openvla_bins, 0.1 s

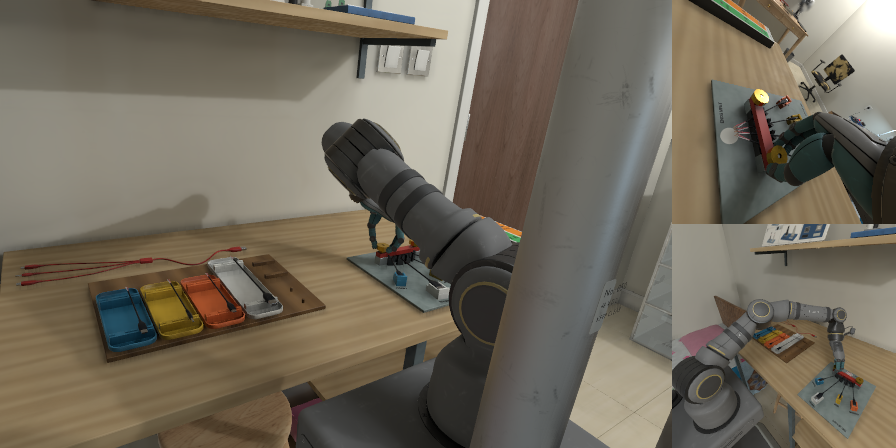R 102 47 970, -9 93 35, 94 19 -27, 19, tips 12 23 104, 20 55 105, 5 54 105. Base. Camera 409, 9 -94 -33

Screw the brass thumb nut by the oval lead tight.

128 128 127 128 135 130 13 128 128 128 128 128 128 128 128 128 128 128 128
